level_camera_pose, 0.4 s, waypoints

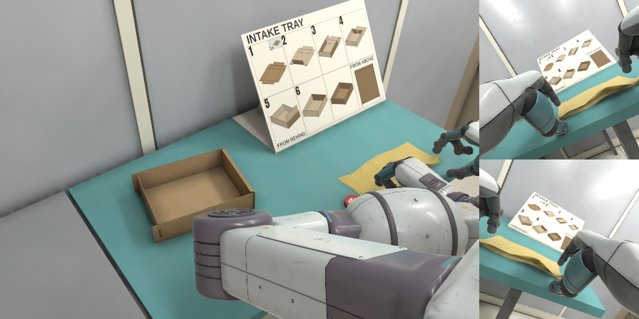R 484 670 788, -37 83 41, -43 -55 72, 27, tips 22 23 153, 23 86 155, 9 54 93. L 321 671 677, -26 83 49, 52 55 -65, 24, tips 21 -25 154, 22 -86 155, 9 -54 93. Base. Camera 710, 0 65 76, 100 1 0
R621668447463583541457445572027t500500500i500500500m500500500 L580668419474583549552555435024t500500500i500500500m500500500 B500500500

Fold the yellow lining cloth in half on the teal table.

R624659443467588534454454576020t500507500i500501500 L583659415480588542554546430021t500496499i500501500
